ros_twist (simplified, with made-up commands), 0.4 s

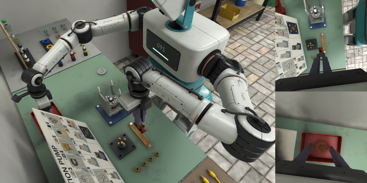R 659 -215 34, 14 1 -99, 4 -100 0, 77. L 358 146 203, 0 0 -100, -100 -4 0, 11. Base. Camera 574 458 815, -36 -54 -76, -82 57 -1

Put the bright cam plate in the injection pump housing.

right_twist: {linear: {x: -0.100, y: -0.044, z: 0.144}, angular: {x: -0.01, y: 0.05, z: -0.06}}
right_gripper: {position: 0.077}
left_twist: {linear: {x: 0.000, y: 0.000, z: 0.000}, angular: {x: 0.00, y: 0.00, z: 0.00}}
left_gripper: {position: 0.000}
cmd_vel: {linear: {x: 0.000, y: 0.000}, angular: {z: 0.000}}
